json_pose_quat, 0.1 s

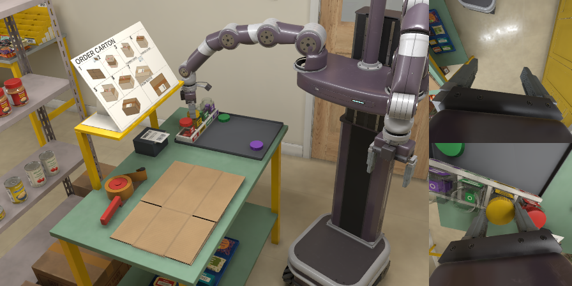R 269 -684 109, 0 1 -100, 68 74 0, 58. L 399 302 304, 0 0 -100, 0 100 0, 94. Base. Camera 1380 639 1080, -57 -61 -56, -69 72 -8
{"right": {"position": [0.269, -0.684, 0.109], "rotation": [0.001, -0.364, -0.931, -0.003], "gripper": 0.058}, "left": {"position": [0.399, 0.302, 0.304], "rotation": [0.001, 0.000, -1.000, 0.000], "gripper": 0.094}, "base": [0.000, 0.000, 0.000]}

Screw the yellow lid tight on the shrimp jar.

{"right": {"position": [0.269, -0.684, 0.107], "rotation": [0.004, -0.569, -0.822, -0.002], "gripper": 0.053}}
